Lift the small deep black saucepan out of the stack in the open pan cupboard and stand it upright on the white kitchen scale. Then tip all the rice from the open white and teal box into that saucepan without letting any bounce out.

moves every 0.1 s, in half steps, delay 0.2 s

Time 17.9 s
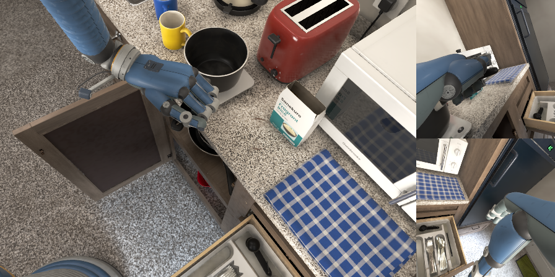C564 R497635212500600500599500484154t526483696i537667699m507668700r478668694e418528122 L496679345549580466419556517000t599344626i540403649m509403654r478410646e433547342

Lm500487507
hold
L498494497i501491504m500485506r500490504
L496482495m500489504
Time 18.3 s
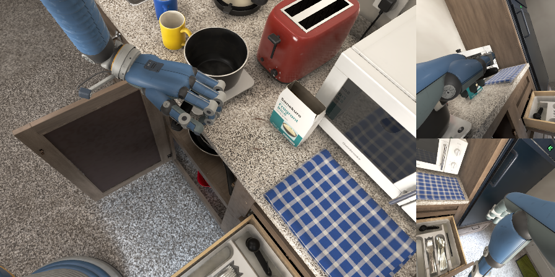C564 R497635212500600500599500484154t526483696i537667699m507668700r478668694e418528122 L496679344549580466419556517000t607347627i540379664m508377672r477383665e433547342

L497464492m500493503e493478488
L496438485
L494416479500498500500
L490400470498492497500
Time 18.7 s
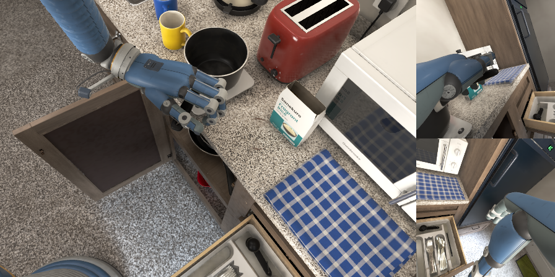C564 R497635212500600500599500484154t526483696i537667699m507668700r478668694e418528122 L496677344549580466419556517000t607347627i541371668m508365677r477374669e433545341

L484396462492486496500
L477408457488476494500
L470422455482470493500
L468436454480466493500
